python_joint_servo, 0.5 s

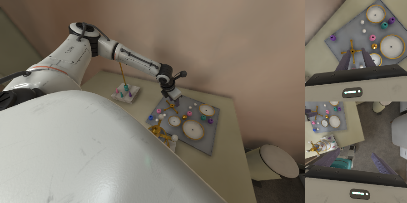R joints 157 38 -115 101 -37 102 -123, 325 -181 474, 0 0 -100, 0 -100 0, 128. L joints 98 55 -120 110 68 -50 49, 518 251 87, 38 -10 -92, -25 -97 0, 45. Torso joints 360. Base. Head 45 49. Camera 126 55 566, 47 46 -75, 70 -71 0
right.servo_j([2.742, 0.666, -2.004, 1.770, -0.651, 1.775, -2.146])
right.gripper.move(0.128)
left.servo_j([1.718, 0.966, -2.089, 1.912, 1.185, -0.874, 0.857])
left.gripper.move(0.045)
torso.move(0.360)
base.move(0.000, 0.000, 0.000)
head.move(0.779, 0.851)

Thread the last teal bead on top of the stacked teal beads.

right.servo_j([2.739, 0.673, -2.007, 1.786, -0.654, 1.764, -2.142])
left.servo_j([1.612, 0.594, -2.016, 1.646, 1.264, -0.841, 0.788])
torso.move(0.365)
